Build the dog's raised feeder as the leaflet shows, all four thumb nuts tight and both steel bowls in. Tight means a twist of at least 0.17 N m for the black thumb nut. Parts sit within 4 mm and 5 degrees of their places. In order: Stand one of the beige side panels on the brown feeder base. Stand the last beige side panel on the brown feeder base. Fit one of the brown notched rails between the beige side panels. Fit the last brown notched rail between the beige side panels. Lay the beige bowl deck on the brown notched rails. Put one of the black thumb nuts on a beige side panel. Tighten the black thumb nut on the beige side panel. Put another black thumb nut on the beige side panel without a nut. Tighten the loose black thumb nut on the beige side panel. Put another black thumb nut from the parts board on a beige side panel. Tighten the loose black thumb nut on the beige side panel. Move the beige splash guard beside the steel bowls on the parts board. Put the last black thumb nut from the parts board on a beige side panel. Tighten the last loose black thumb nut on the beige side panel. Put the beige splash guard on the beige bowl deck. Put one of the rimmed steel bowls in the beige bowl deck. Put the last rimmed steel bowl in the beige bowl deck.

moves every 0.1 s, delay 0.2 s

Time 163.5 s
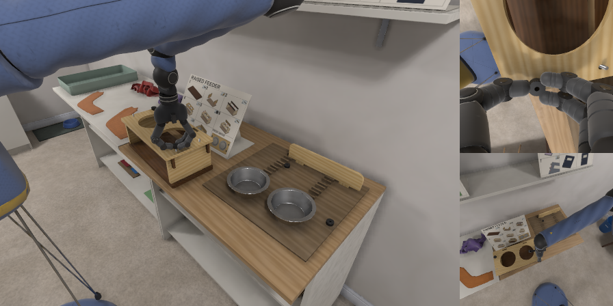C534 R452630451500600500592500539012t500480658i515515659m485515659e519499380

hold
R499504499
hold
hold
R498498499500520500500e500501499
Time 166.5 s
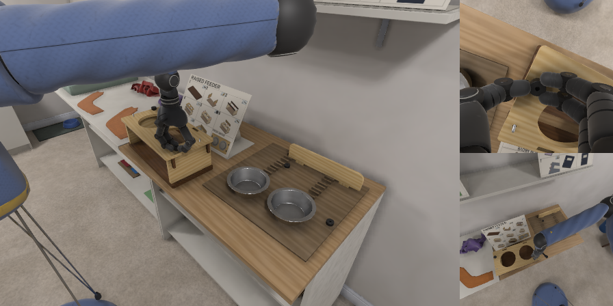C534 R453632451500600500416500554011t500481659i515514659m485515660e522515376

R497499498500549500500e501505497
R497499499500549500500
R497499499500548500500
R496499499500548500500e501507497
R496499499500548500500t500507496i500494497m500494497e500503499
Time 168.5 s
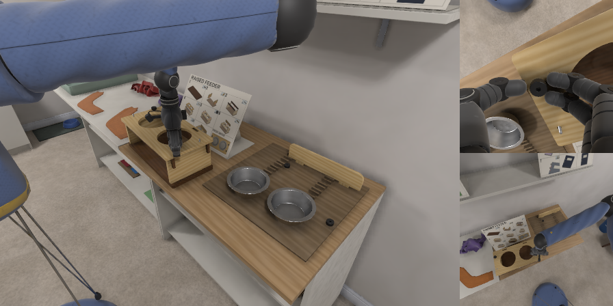C534 R453632451500600500469500595027t500475659i515524660m485524660e522513377

R500498501500451500500e500494499
R499499501500451500500
R499499501500451500500e500495499
R499499501500451500500
R499498502500451500500e499494501
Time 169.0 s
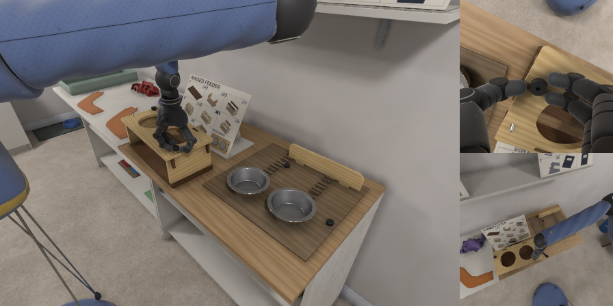C534 R453632451500600499406500534026t500475659i515523660m485523660e521509377

R499498502500451500500
R498499501500451500500e499494501
R498499501500451500500
R498498501500451500500
R497499501500451500500e500494500
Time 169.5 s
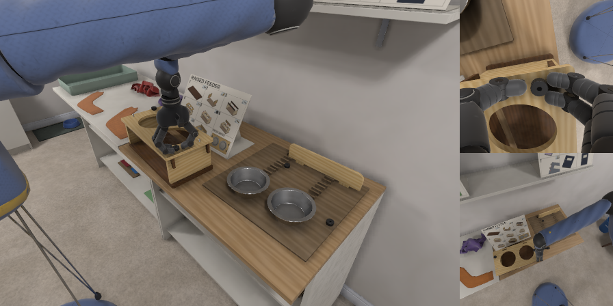C534 R453632452500600499415500447026t500475659i515523660m485523660e520506379

R497499500500452500500
R497498500500451500500e498493502
R497498500500451500500
R497499500500451500500e499494501
R497499500500451500500
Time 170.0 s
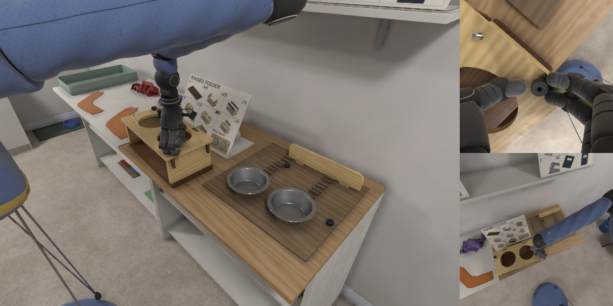C534 R452632452500600499489499401026t500475659i515523660m485523660e519502381

R497498500500451500500e500493499
R497499499500451500500
R497499498500451500500e499494500
R497498498500451500500
R498498498500451500500e499492499
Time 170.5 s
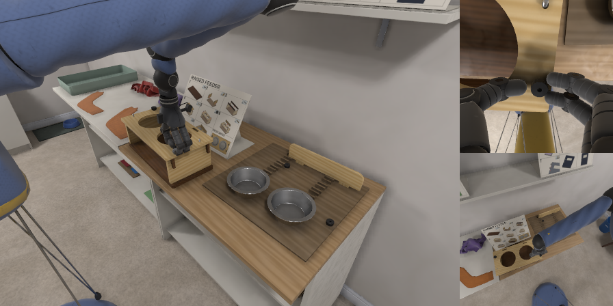C534 R452632452501600499571499430026t500475659i515523660m485523660e518498383

R498499498500451500500
R498499498500451501500e498493499
R499499498500451501500
R499498498500451500500
R499498498500459500500t500505500i500495500m500495500
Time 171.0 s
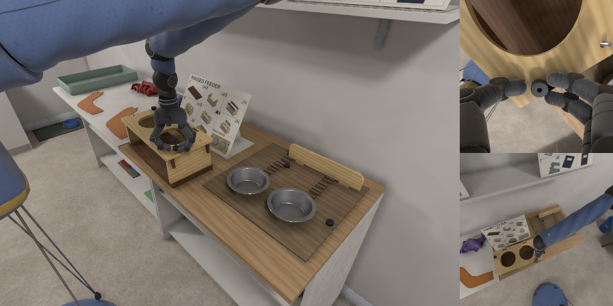C534 R451632451500600500599500512026t500475659i515523660m485523660e516494384

R499499499500473500500e498496501
R499499500500487500500i500495500m500495500
Rt500503500i500495500m500495500
Rt500503500i500495500m500501500
Rt500503500i500495500m500501500
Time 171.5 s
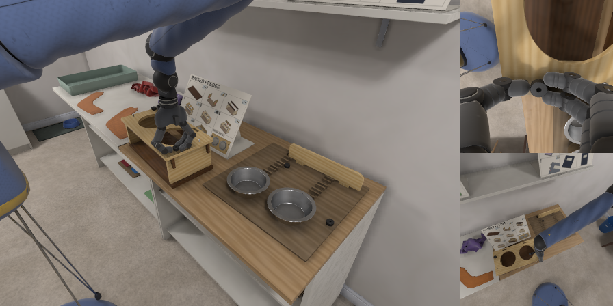C534 R451632451500600500580500560017t500479659i515519660m485519660e515491384

Rt500500499i500499499m500498499
Rt500501498i500498498m500495498
R498499499500503500500t500502498i500497498m500494498
R498499500500520500500t500503498
R498498500500538500500t500503498
R498498501500547499500t500504498i500496498e503509498
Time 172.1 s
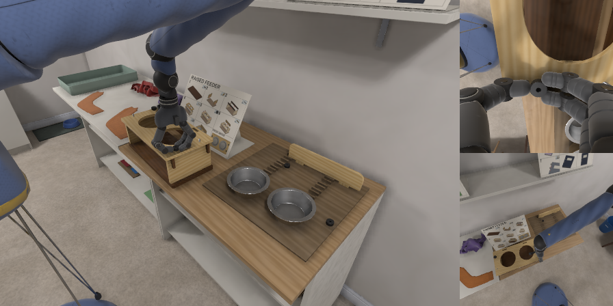C534 R452632451500600500583500556014t500481658i515516660m485518660e515491384

R498499501500550499500m500495498
R497498501500550500500
R498498501500550500500t500505498i500495498m500494498e504509496
R499498501500549499500
R498498501500549499500
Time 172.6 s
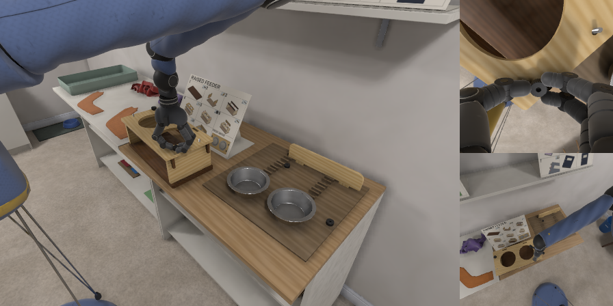C534 R452632452500600500597500474013t500481658i515516660m485517660e517496383

R499499501500549500500e503509496
R499498501500549500500
R499498501500550499500
R500499501500550499500e503510497
R500498500500549499500
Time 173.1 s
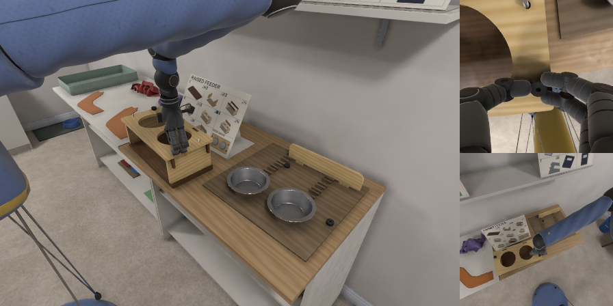C534 R452632452500600499539499408012t500482658i515515660m485517660e518499382

R500498500501549499500e503508495
R500499500501549500500
R500498500500549500500e503508495
R500498499500549500500
R500498499500549499500e503507495
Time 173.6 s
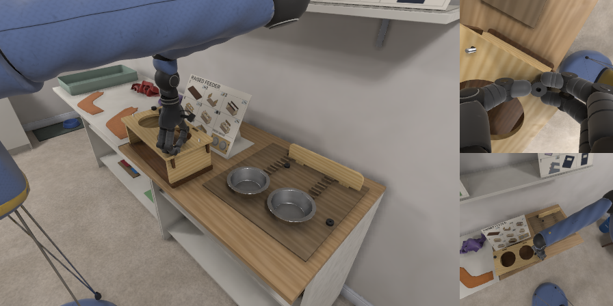C534 R453632452500600500452500412012t500482658i515515660m485517660e520503380

R500498499500550500500
R500498499500550500500e503507494
R500498498500549500500
R499498498500549500500e501506497
R499499498500549500500
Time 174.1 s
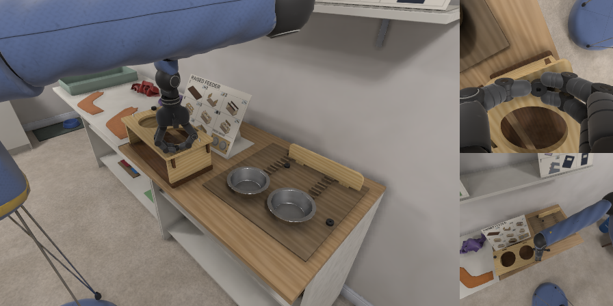C534 R453632452500600500401500483012t500482658i515515660m485517660e521507378

R498498499500549500500
R498498499500549500500e502507496
R498499498499549500500
R498498498499549500500
R498498499500549500500e501507497
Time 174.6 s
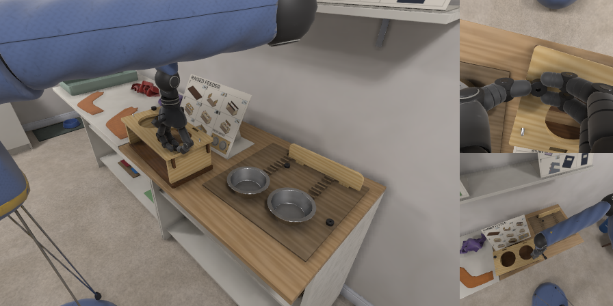C534 R453632451500600500426500567012t500482658i515515660m485517660e522510377

R497498499500549499500
R497498499500549499500
R497498499500549500500e502506496
R497498500501548500500t500504498i500497498
R497498499500537500500t500502499i500499499m500498499e500496499
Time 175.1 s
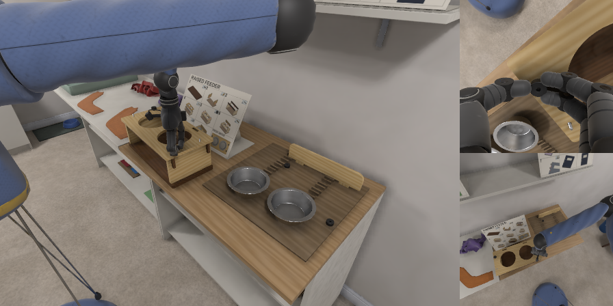C534 R452632451501600499506501600012t500482658i515515660m485517660e522514377

R497498499500522500500t500499500i500501500m500501500e497486503
R497498500500510500500t500498500i500502500m500502500
Rt500497500i500503500m500503500
Rt500496500i500504500m500503500
Rt500495500i500507500m500505499
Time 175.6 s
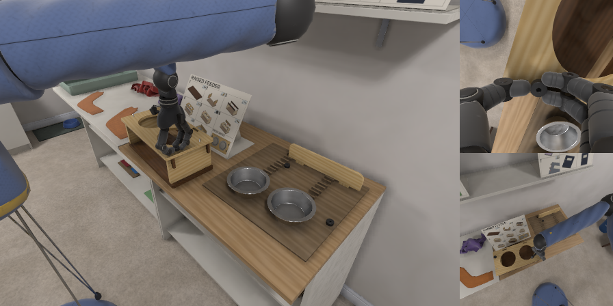C534 R452632451500600499552500586016t500480659i515517660m485520661e521511378

Ri500507500
R499499500500488500500t500498500i500504500m500502499e500497499
R500499499500468500500i500501500
R501499499500455500500e501495496
R501499499500451500500
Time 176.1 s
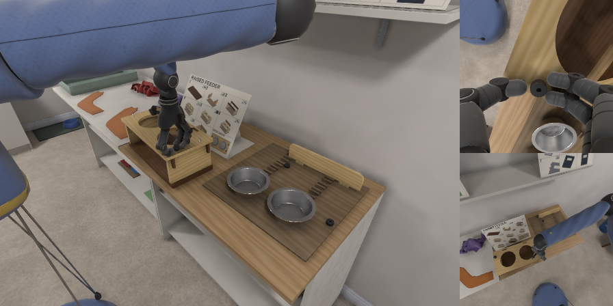C534 R452632451500600500540500592027t500475658i515524660m485524660e521510378

R500498500500451500500e500494498
R500498500500451500500
R500499500500451500500e499494500
R500499501500451500500
R500498501500451500500
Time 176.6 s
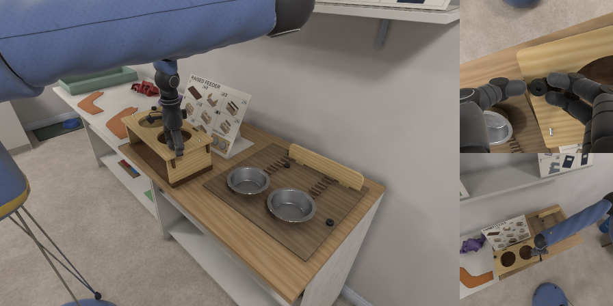C534 R453632451500600500454500589027t500475659i515524660m485524660e521507378

R499499501500451500500e499495500
R499499501500451500500
R499498502500451500500e498494502
R499498501500451500500
R499499501500451500500e498493502
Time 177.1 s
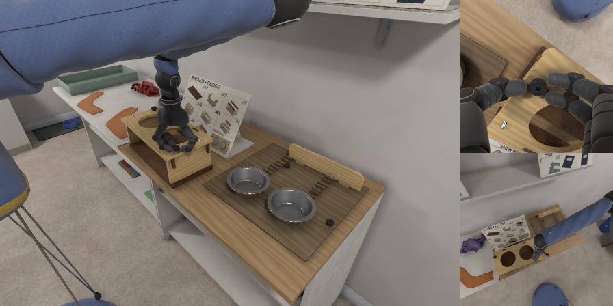C534 R453632451500600500402500518027t500475659i515524660m485524660e520503379

R498499501500451500500
R498498502500451500500
R497499501500451500500e498494502
R497499501500451500500
R497498501500451500500e498492502
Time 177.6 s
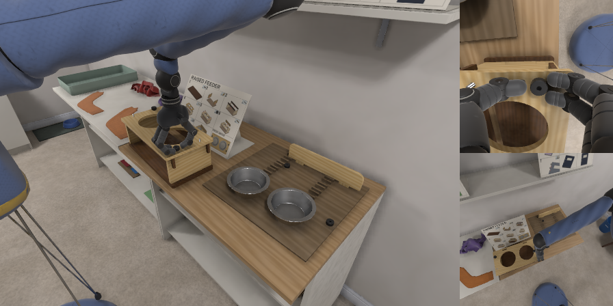C534 R453632452500600499425499434027t500475659i515524660m485524660e519500381

R498498500500451500500
R497498500500451500500e498494502
R496499500500451500500
R497499500500451500500e498492501
R498499499500451500500
